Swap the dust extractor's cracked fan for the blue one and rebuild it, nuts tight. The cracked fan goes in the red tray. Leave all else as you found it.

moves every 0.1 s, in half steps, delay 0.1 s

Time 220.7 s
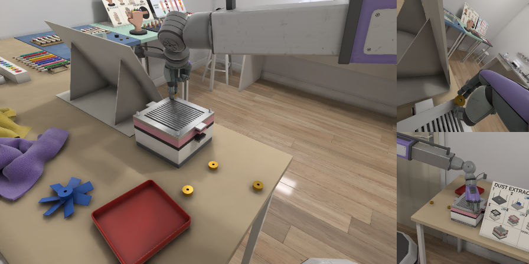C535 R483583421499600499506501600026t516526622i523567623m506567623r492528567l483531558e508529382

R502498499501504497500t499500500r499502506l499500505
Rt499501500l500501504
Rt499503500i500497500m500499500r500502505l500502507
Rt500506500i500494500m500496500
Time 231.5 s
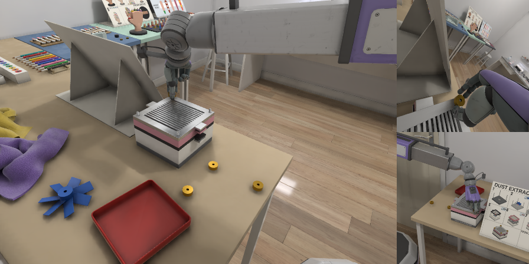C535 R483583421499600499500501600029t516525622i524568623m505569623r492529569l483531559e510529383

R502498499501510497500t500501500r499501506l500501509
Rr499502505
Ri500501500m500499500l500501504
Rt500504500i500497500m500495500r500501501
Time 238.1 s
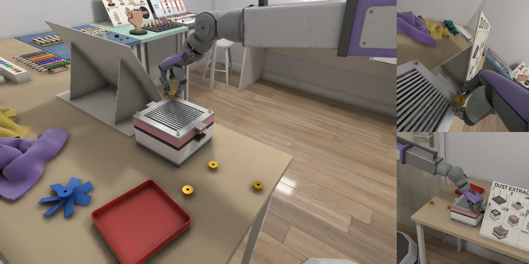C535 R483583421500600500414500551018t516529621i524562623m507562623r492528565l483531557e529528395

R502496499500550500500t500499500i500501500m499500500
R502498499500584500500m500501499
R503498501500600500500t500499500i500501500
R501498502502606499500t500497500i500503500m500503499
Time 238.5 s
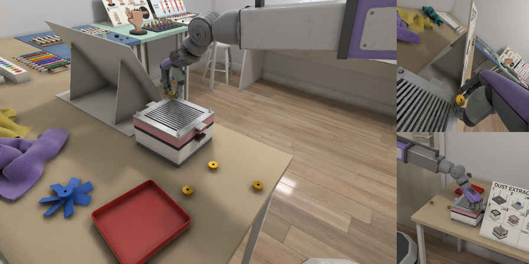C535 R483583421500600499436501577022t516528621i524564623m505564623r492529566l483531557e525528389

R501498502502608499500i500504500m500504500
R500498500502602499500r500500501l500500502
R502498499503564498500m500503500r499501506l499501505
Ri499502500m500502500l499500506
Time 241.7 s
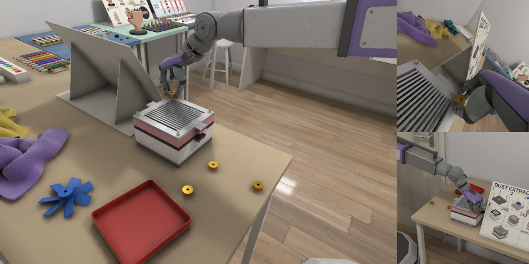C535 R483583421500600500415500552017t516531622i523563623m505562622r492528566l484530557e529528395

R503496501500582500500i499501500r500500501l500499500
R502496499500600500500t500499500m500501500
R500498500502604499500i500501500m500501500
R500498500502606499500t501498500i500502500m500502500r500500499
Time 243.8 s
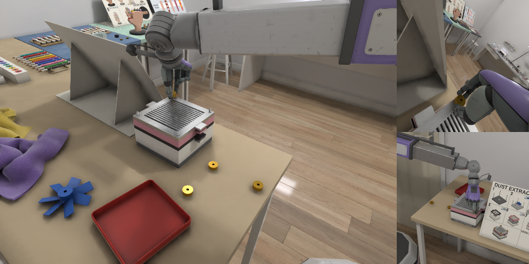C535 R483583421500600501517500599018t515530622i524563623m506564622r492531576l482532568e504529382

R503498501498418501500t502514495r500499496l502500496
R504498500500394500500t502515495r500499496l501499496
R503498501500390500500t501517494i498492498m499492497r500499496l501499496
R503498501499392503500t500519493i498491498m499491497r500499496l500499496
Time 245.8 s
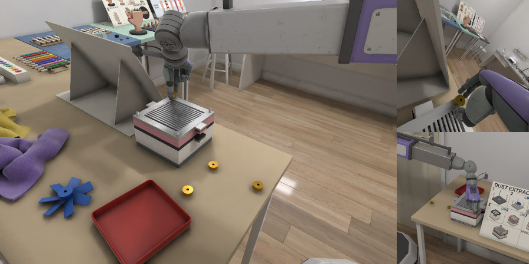C535 R483583421499600500509500600030t516525622i523570623m506569622r492528569l483530560e509528382

Rt499500500r499502506l499501507
Rl500501506
R504498500500500500500r500501504l500501505
Rt500504500i500497500m500497500r500501502
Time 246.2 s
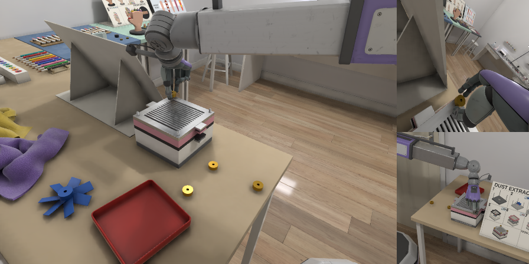C535 R483583421500600500517500599031t515524622i524570623m506570623r491530576l482531568e504529382

R503498501t500505500i500496500m500496500
Ri500496500m500496500
Rt500504500i500496500m500496500
Rt500499500i500496500m500496500
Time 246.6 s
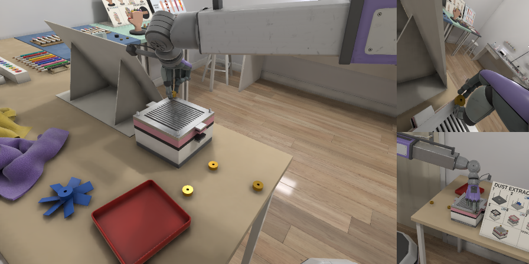C535 R483583421500600500517500598024t515528622i524567623m506566623r491531578l482532571e504529382

Ri500496500m500496500
Ri500495499m500498500
Ri500495499m500501500
Rt500506499i500498500m500498499l501500500
Rt501515496i499494499m500493498r500499496l501500497
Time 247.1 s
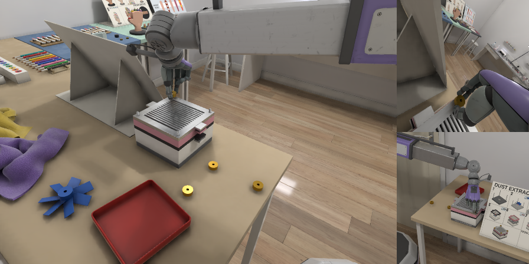C535 R483583421500600500517500598022t515526622i524562623m506564623r491531578l482532571e504529382

Rt502521493i498490498m499489496l502499496
Rt502520493i498489497r500499496
R503498501500468500500t502521493i498488497m499489496r500499496l502499496
R503498501498424501500r500499496l501499496
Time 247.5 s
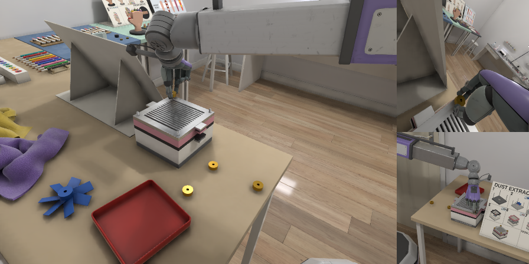C535 R483583421500600500517500598018t515529622i524562623m506562623r491531575l483531567e504529382

R504498500498398501500r500499496l501499496
R504498500498390501500t501521492r500499496l501500496
R504498500501390502500r500499496l501500497
R504498500499394503500r500499496l501500497
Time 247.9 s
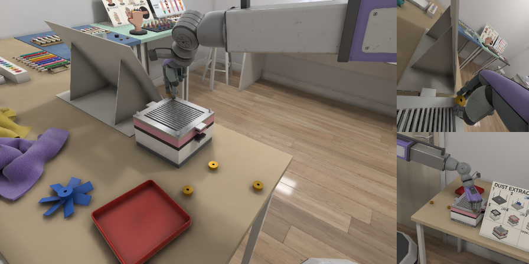C535 R483583421501600499454501589017t516529622i524561623m505561623r492529571l483530562e520528386

R503498501500422504500r500499496l500500498
R504498502500462504500
Rr500500496l500501499
hold
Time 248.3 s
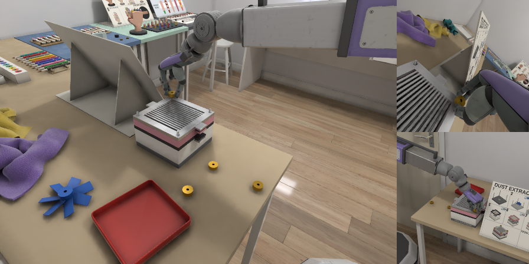C535 R483583421500600501414500551017t516529622i524561623m505561623r492528567l483530558e529528395

Rt500520493i498490497l500501499
R503496501500502500500t500510497i499495499m500495498r500500499
R503496501500506500500t501500500i501500500m500501500r500500501l500499501
R504496502500532500500t500499500i500501500l500499501
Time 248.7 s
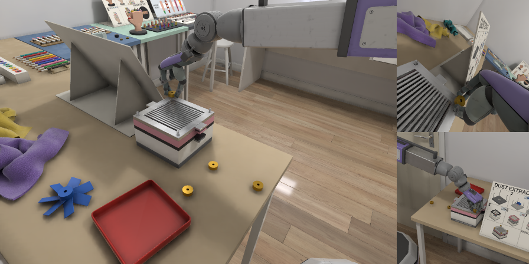C535 R483583421500600500415500552018t516529622i524561623m505562623r492528565l483531557e529528395

R504496500499570498500
R502498499500594500500t500499500i499501500m500501500
R502498499502602499500i499501500
R503498501502606499500t500495500i499505500m500505499r500500502l500500502
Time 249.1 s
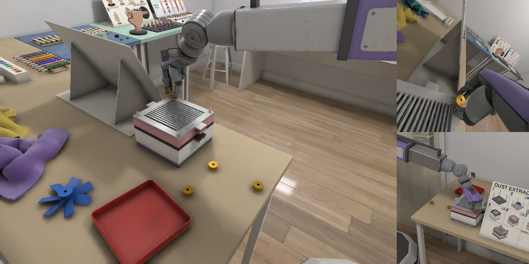C535 R483583421500600499451501587022t516527622i524563623m505565623r492528567l483530558e523528388

R501498502502610499500i500510500m500507500r500500504l501499505
R500498500502584499500t499498500i500507499m501506500r500500505l500501507
R500498500502544499500i500503500m501502500r499503506
Ri500499500r499502505l500501504
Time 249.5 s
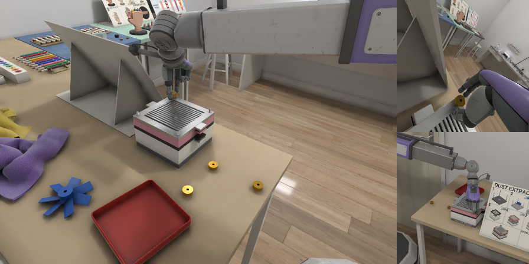C535 R483583421499600500516500599033t515524622i524572623m506571623r492528571l483530563e507529382

Rr499502505l499502505
Rr500501503
Rt500504500i500496500m500496500r500501502l500502505
Rt500505500i500495500m500495500
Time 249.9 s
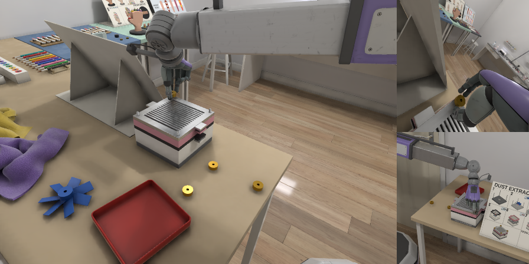C535 R483583421500600500518500598031t515524622i524571623m506570623r491531577l482532568e505529382

Rt500505500i500494500m500495500
Rt500505500i500494500m500495500l500500501
Rt500502500i500494499m500495500
Rt500499500i500495499m500499500
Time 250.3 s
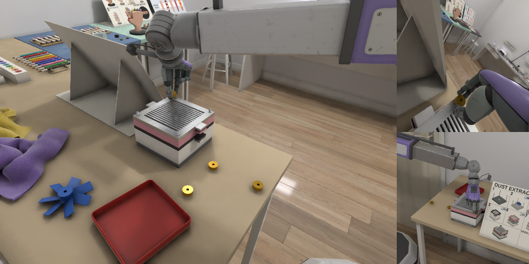C535 R483583421500600500518500598020t515529622i524564623m506565623r491532578l482532570e505529382

Rt500504499i500499500m500498499
Rt501514495i499496499m500494497r500499497l501500498
Rt502518494i499494499m499492497r500499496l501499496
Ri499493498r500499496l502499496
R503498501500476500500t501515495r500499496l502499496
R503498501500432500500m500492497r500499496l502500496
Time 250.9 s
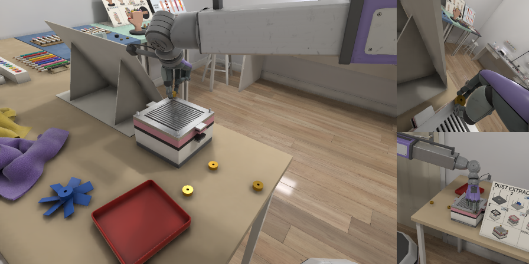C535 R483583421500600500518500598018t515530622i524562623m506564623r491531575l483531566e505529382

R504498500500402500500t501516495m500492497r500499496l501499496
R504496500500390500500t501518493i498493498m500491496r500499496l501499496
R503496501499392503500t500520493i498491498m500490496r500499496l500499496
R504498502499392503500t500520492i498490497r500499496
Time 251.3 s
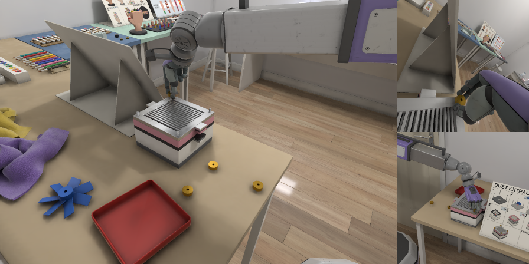C535 R483583421501600500458501591017t517531622i524562623m506563623r492530571l484530561e519528385

R504496502499414503500r500499496
R502496503500454504500t499520492i499489497r500500496l500501499
hold
Ri498490498r500500496l500501499
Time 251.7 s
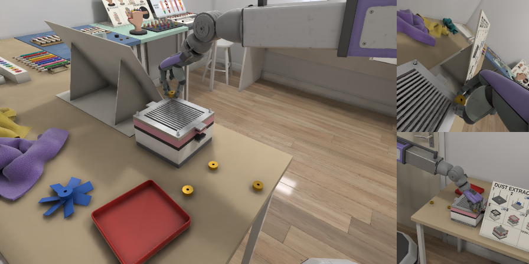C535 R483583421501600500414500552017t517531622i524562622m506563623r492528567l483530558e529528395

hold
R501496502500502500500t499511496i499495499m500494498r500500498
R501494502500506500500t500501500i501499500m500499500r500500501
R503494501500526500500t500499500i501501500m500501500
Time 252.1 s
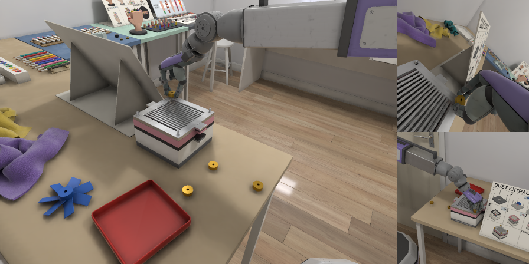C535 R483583421500600500414500551017t517531622i524562623m506563623r492529565l483531556e529528395

R503496501499562498500i500501500
R503496501500590500500i500501500m500501500
R500498500500604500500t500499500i500501500
R500498500502606499500t500496500i500507500m500504500
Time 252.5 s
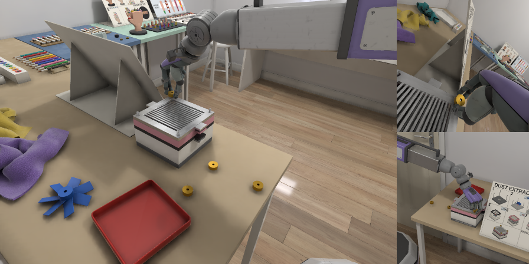C535 R483583421500600499441501581021t517529622i525564623m506565623r492529566l483531557e524528388

R501498502502608499500t500495500i499509500m500505500r500501505l500500506
R501498502503590498500t499496499i499505499r500501506l500499508
R502498499503552498500t499499500i499501499r500500506l499500506
Rr500500505l500500506
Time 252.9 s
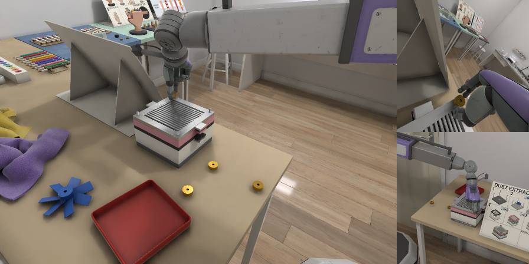C535 R483583421499600500510500599031t516524622i524571624m506570623r492529570l483531561e507528382

Rr500501503
Rr499502504l500502506
Rr500501502
Rt499502500i500501500m500498500r500501502
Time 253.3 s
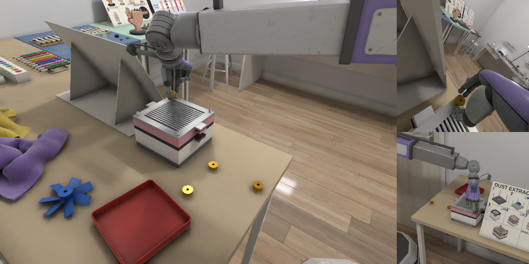C535 R483583421500600501517499598031t516524622i524570623m506570623r492530576l483531567e505529382

Rt499505500i500497500m500495500
Rt500505500m500494500
Rt500505500m500494500l500500501
Rt500505500i500497500m500494500
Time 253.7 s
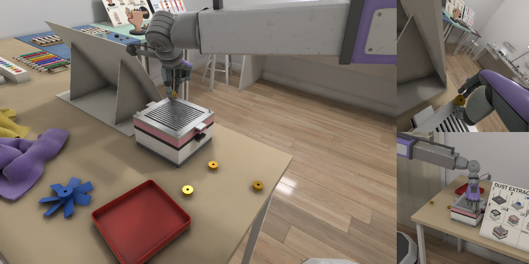C535 R483583421500600501517499598024t515528622i524568623m506566623r492531578l482532570e505529382

Rt500500499i500497500m500499499
Rt500500499i500497500
Ri500496500m500500499
Ri500496500
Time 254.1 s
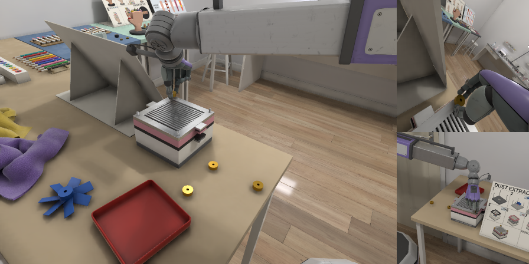C535 R483583421500600501517499598022t515528622i524565623m506565623r492531578l482532570e505529382

Rt500503500i499500500m500498500
Rt501511497i499497499m500494498r500499497l501500498
Rt502517494i499493498m500491496r500499496l501499496
R503498501498498501500t502515495m500493497r500499496l502499496
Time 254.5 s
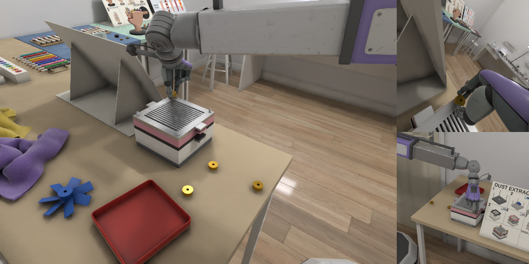C535 R483583421500600501517499598020t515529622i523564623m506564623r492531578l482532570e505529382

R501498502498464501500m499492497r500499496l501499496
R501498502500420500500t501514496r500499496l501499496
R503498501500398500500t501515495i499494499r500499496l501499496
R503498501498390501500t501518494i499492498m500491497r500499496l501500496
